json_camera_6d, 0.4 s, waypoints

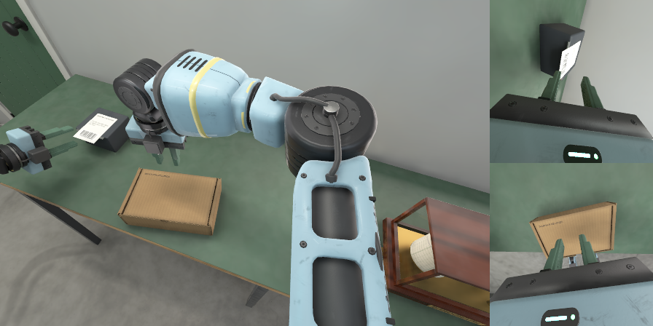R -186 -9 566, -7 58 81, 99 11 0, 30. L -506 -75 672, 45 -44 78, 17 -81 -56, 40. Base. Camera 1500, 6 -59 -80
{"right": {"position": [-0.186, -0.009, 0.566], "rotation": [0.088, -0.805, 0.587, 0.994, 0.111, 0.004], "gripper": 0.030}, "left": {"position": [-0.506, -0.075, 0.672], "rotation": [-0.879, -0.379, 0.289, 0.167, -0.813, -0.557], "gripper": 0.040}, "base": [0.000, 0.000, 0.000]}

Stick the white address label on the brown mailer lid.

{"right": {"position": [-0.186, -0.009, 0.566], "rotation": [0.088, -0.805, 0.587, 0.994, 0.112, 0.004], "gripper": 0.030}, "left": {"position": [-0.493, -0.077, 0.704], "rotation": [-0.888, -0.367, 0.279, 0.162, -0.815, -0.556], "gripper": 0.040}, "base": [0.000, 0.000, 0.000]}
